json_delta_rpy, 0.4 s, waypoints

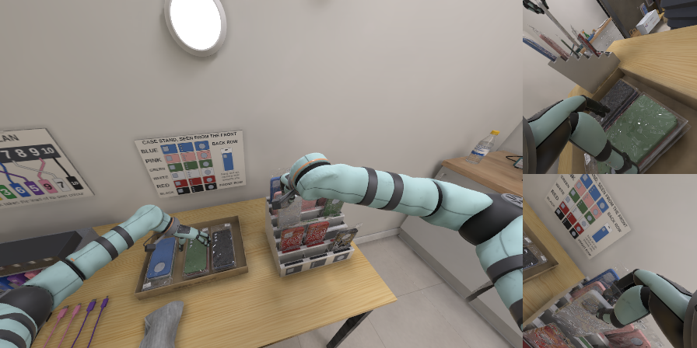R 499 -26 321, 18 -8 -98, 93 35 14, 6, tips 13 27 104, 20 45 105, 5 46 105. L 467 307 68, 1 -2 -100, -32 95 -2, 81, tips 13 11 103, 18 -88 105, 3 -90 105. Base. Head 6 32. Camera 109 11 674, 82 9 -57, 11 -99 0

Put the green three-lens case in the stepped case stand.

{"right": {"position": {"x": 12.6, "y": 4.2, "z": -47.1}, "rotation": {"roll": -1.6, "pitch": 1.0, "yaw": -4.0}, "grip": 0.00, "thumb": {"thumb_x": 1.5, "thumb_y": 13.8, "thumb_z": -4.0}, "index": {"index_x": -1.8, "index_y": -7.0, "index_z": -2.8}, "middle": {"middle_x": -0.5, "middle_y": -5.2, "middle_z": -3.0}}, "left": {"position": {"x": 0.2, "y": 0.0, "z": -16.5}, "rotation": {"roll": -0.1, "pitch": 0.5, "yaw": 0.5}, "thumb": {"thumb_x": -0.8, "thumb_y": 0.3, "thumb_z": 0.2}, "index": {"index_x": 0.0, "index_y": -1.3, "index_z": -0.1}, "middle": {"middle_x": 0.0, "middle_y": 0.4, "middle_z": 0.0}}, "base": {"forward": 0.1, "left": 0.1, "turn_left": 0.0}, "head": {"pan": 0.0, "tilt": 0.1}}
